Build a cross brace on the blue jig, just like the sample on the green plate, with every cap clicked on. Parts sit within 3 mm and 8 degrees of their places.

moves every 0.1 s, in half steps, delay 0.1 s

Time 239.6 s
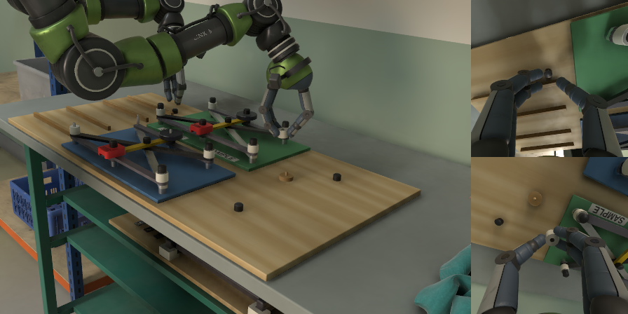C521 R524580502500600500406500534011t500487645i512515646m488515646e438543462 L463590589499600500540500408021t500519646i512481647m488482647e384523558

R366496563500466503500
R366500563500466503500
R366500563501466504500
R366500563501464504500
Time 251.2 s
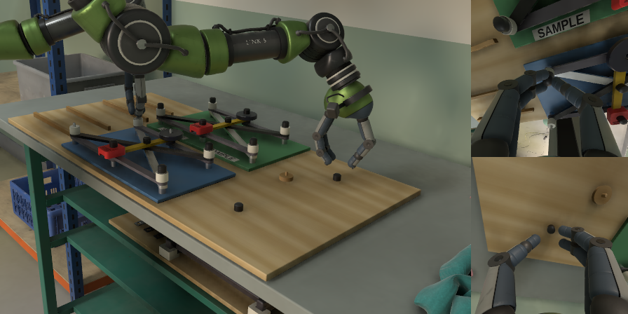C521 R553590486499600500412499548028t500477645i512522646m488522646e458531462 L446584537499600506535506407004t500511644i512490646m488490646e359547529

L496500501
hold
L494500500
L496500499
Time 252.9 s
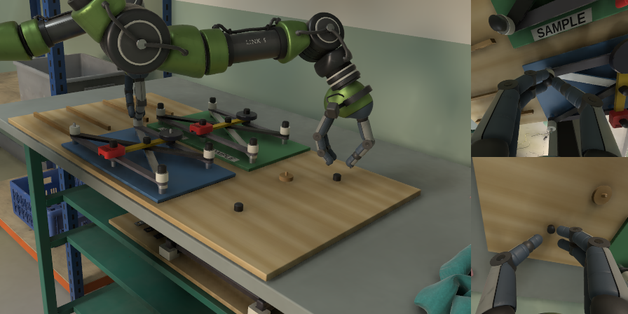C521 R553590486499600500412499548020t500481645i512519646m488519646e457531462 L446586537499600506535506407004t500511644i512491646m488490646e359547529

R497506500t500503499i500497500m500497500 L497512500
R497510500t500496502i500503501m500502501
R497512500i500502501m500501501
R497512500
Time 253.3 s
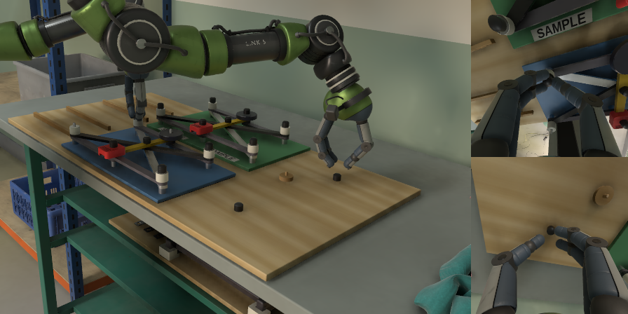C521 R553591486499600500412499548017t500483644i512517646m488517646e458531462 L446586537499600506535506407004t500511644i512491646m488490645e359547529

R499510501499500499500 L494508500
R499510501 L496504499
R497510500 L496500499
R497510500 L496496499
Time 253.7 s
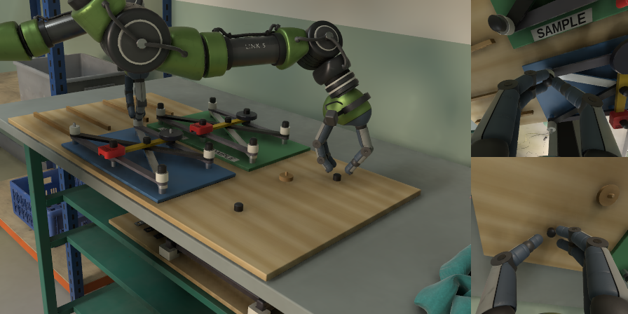C521 R553594486500600500412500548020t500481645i512518647m488518646e458531462 L446586537499600506535506407004t500511644i512491646m488490646e359547529

R496510499 L496494499
R496510499 L496494499
R496510499 L496494499
R497508500
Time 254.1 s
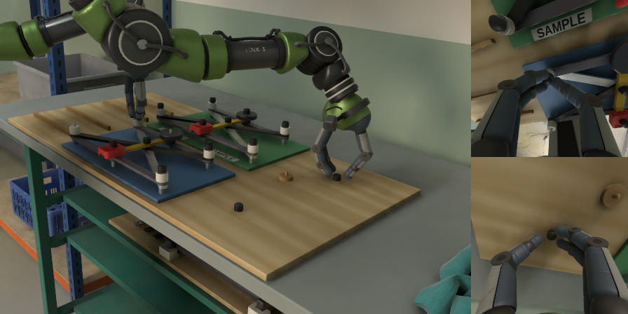C521 R553596486500600500412500548020t500481645i512518647m488518646e458531462 L446586537499600506535506407004t500511644i512491646m488490646e359547529

R497508500
hold
hold
hold
L497498500
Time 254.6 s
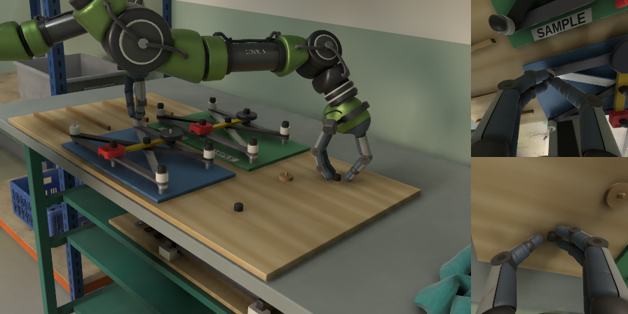C521 R553597486500600500412500548020t500481645i512518647m488518646e458531462 L446585537499600506535506407004t500511645i512490646m488490646e359547529

hold
Rt500499500
hold
Ri500501500 L497498500
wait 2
Rt500499501
hold
Rm500501501
Rm500501500
hold
Rt500503500i500497500m500496500 Lt500490496i500509496m500509496
Rt500505500i500495500m500495500 Lt500496499i500504499m500504499
Rt500505500 Lt500501500i500499500m500499500
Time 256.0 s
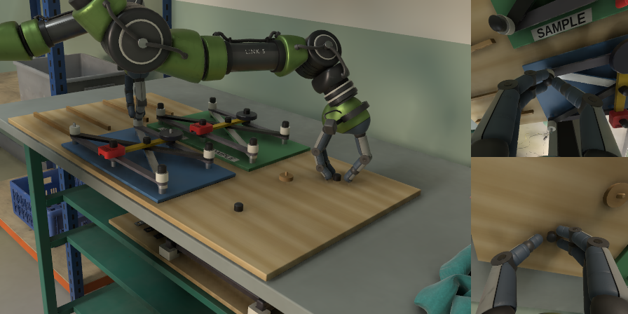C521 R553597486500600500412500548020t500481646i512518646m488518647e458531462 L446586537499600506535506407004t500511645i512490646m488490646e359547529

Rt500505500i500495500m500495500 Lt500502500i500498500m500498500
Rt500505500i500495500m500495500 Lt500503500i500497500m500497500
Rt500505500i500495500m500495500 Lt500504500i500496500m500496500
Rt500501500i500495500m500495500 Lt500505500i500493500m500494500
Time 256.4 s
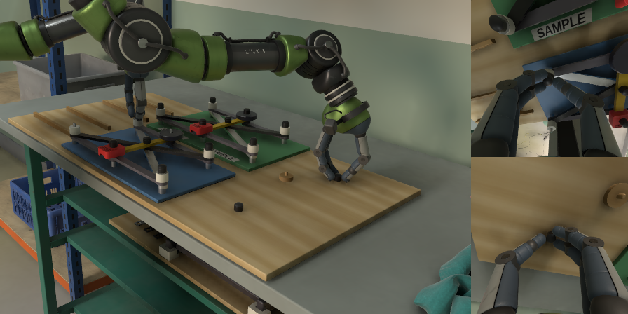C521 R554597486500600500412500548009t500486646i512513647m488512647e458531462 L446585537499600506535506407009t500514645i512488646m488488646e359547529

Rt500505497i500497498m500496498 Li500493500
Rt500511495i500493497m500493497 Li500496500
Rt500517492i500490495m500490495 Li500499500
Rt500515493
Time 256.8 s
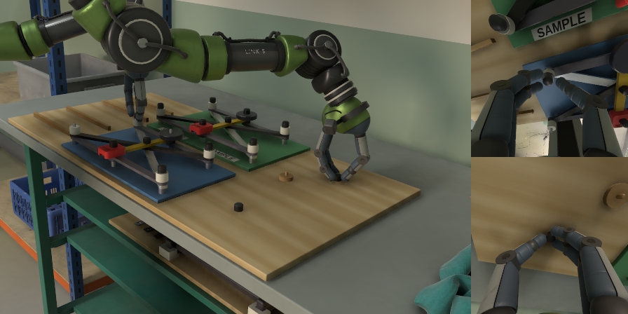C521 R553597486500600500412500548006t500487645i512511646m488510646e458531462 L446585537499600506535506407020t500519645i512481646m488482646e359547529

Rt500514494i500489495m500490495 Lt500501500
R497498500
R497486500 L497486500
R494470500 L496470501
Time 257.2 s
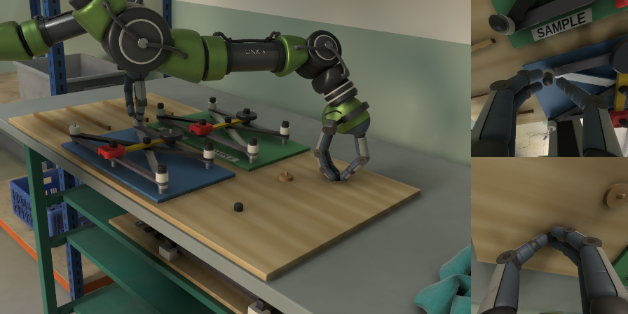C521 R553598486500600500412500548004t500489644i512511646m488510646e458531462 L446585537499600506535506407021t500519645i512481646m488482646e359547529

R485446504500498500500 L482460516500490500500
R468428510500496500500 L462462536497478500500
R438422521501488501500 L440474562496462499500
R407426532501482501500 L420486582496452499500
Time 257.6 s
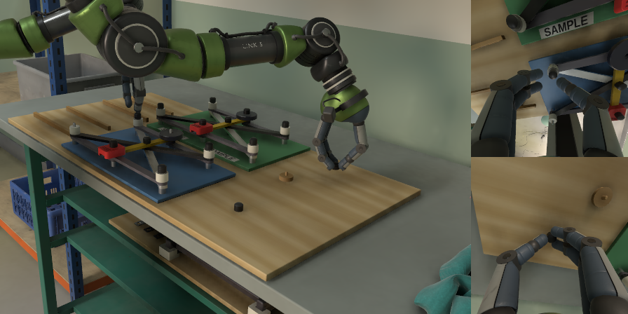C521 R551590486500600500412500547004t500489644i512511646m488510646e455533462 L444580540499600505541505409021t500520645i512481646m488482646e357547530

R382442541500476503500 L409494593496444499500
R369458546500474503500 L408496595496442499500
R362476547501474504500 L418498587497448497500
R361486549501472504500 L430500574499456499500
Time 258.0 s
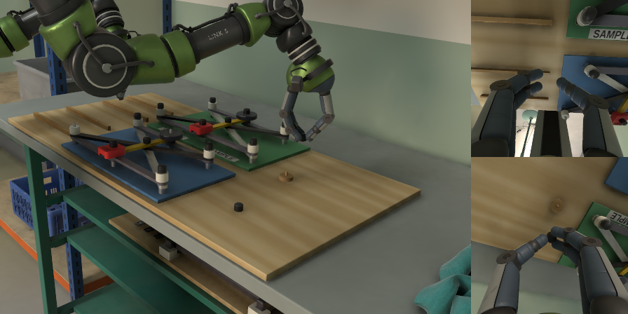C521 R532579493500600500406500535004t500489644i512511646m488510646e441542460 L429578555499600501568502427021t500520645i512481646m488482646e345551530

R359494547501472504500 L447500554499466499500
R359498547500472506500 L464500537500476500500
R359500547500472506500 L478500520
R361500549500472506500
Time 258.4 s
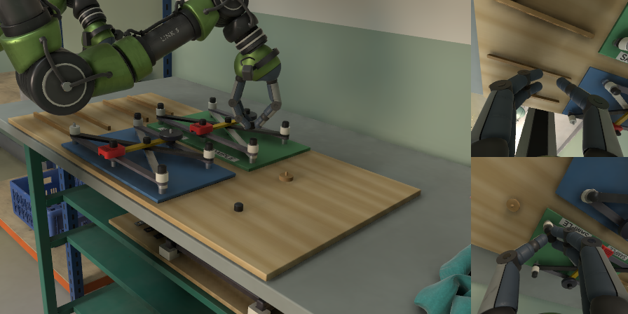C521 R507577502498600500402498518004t500489644i512511646m488510646e425549456 L419578567500600499583500445021t500520645i512481646m488482646e338552529

R362502547501472504500
R366504546501474504500
R379508541501476504500
R399514535500480503500
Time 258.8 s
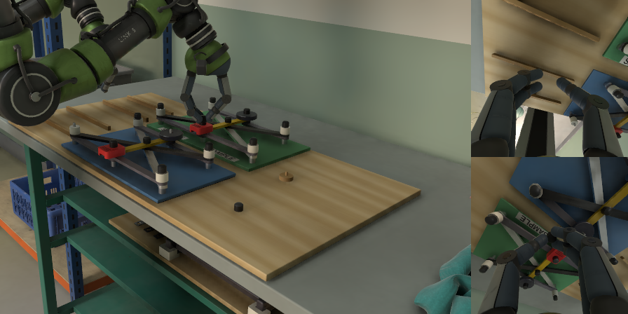C521 R485577509496600500400496503004t500489644i512511646m488510646e412552451 L417578568500600500584500446021t500520645i512481646m488482646e338552529

R430522524500486503500
R459528513500492503500
R483520506
R493510502 L500498500500498500500
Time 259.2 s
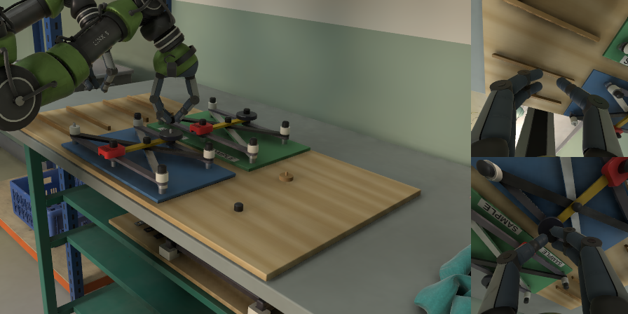C521 R468581515495600499400495492003t500490644i512511646m488510646e407553447 L417578568499600500584500446021t500520645i512481646m488482646e338552529

hold
hold
hold
hold
hold
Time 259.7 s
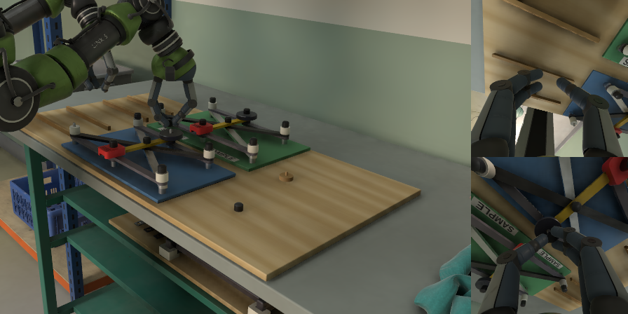C521 R467582515494600499401494491003t500490644i512511646m488510646e406553447 L417578568499600500585500447021t500520645i512481646m488482646e338552529

hold
hold
R501500499 L500500497
hold
hold
R499500499
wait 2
R500500497
R501502496
R501504496
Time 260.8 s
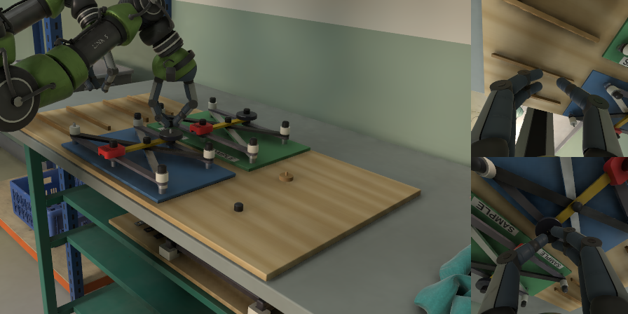C521 R468582515494600499401494491003t500490644i512511646m488510646e407553447 L418578568499600500585500447021t500520645i512481646m488482646e338552529

R500506497
R500506497
R500504497
R501502499
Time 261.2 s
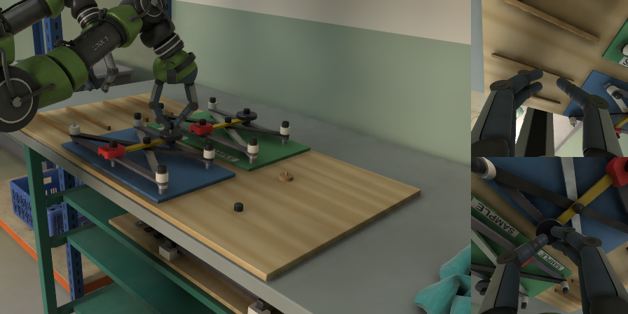C521 R468583515494600499401494491003t500490644i512511646m488510646e406553446 L418578568499600500585500447021t500520645i512481646m488482646e338552529

R500502500
hold
R497500500
R496500499
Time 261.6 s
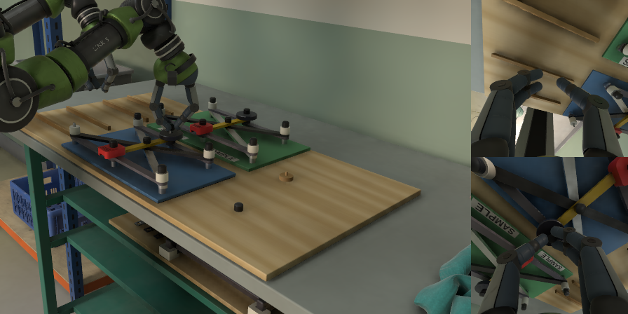C521 R468584515494600499401494491003t500490644i512511646m488510646e406553446 L418578568499600500585500447021t500520645i512481646m488482646e338552529

hold
R497502497
R499502499
hold
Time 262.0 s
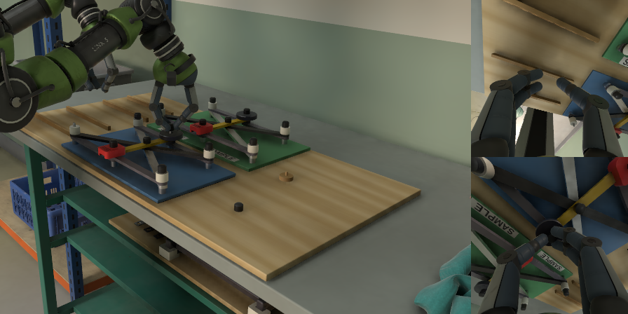C521 R468584515494600499401494491003t500490644i512511646m488510646e406553446 L418578568499600500585500447021t500520645i512481646m488482646e338552529

R499502499
hold
hold
hold
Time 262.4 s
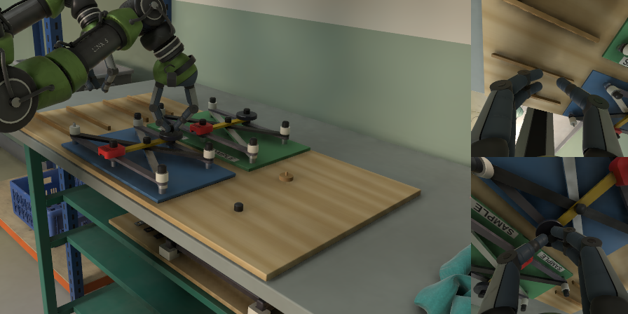C521 R468585515494600499401494491003t500490644i512511646m488510646e406553446 L418578568499600500585500447021t500520645i512481646m488482646e338552529

Ri500490496m500490496
Rt500508496i500493497m500494497
Rt500499499i500501499m500502499
Rt500492501i500507500m500508501
Rt500491501i500508500m500508501
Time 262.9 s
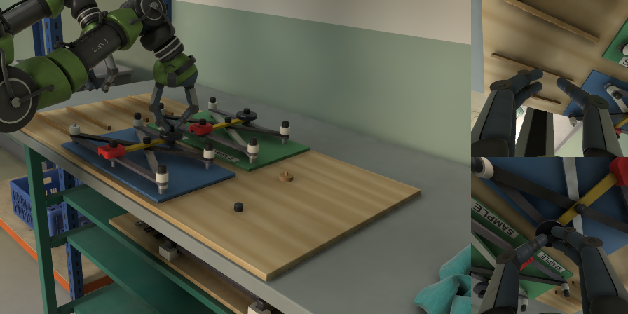C521 R468585515494600499401494491006t500488644i512512646m488511645e406553446 L418578568499600500585500447021t500520645i512481646m488482646e338552529

Rt500491501i500507501m500508501
Rt500496501i500503501m500504501
Rt500499500m500501500
Rt500501500
R499494499501500496500
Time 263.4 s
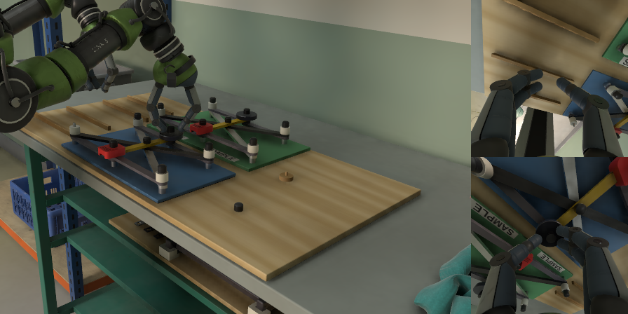C521 R468585515494600499401494491022t500479645i512519647m488519647e406553446 L418578568499600500585500447021t500520645i512481646m488482646e338552529

R499490499501500493500
R499486499501500490500
R499484499500500492500
R499484499
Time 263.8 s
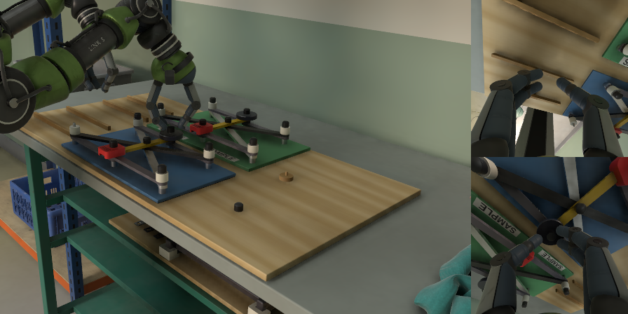C521 R468584515498600500400498491022t500480645i512519647m488519647e405553445 L418578568499600500585500447021t500520645i512481646m488482646e338552529

R501488499
R504492499
R508494500
R510496498
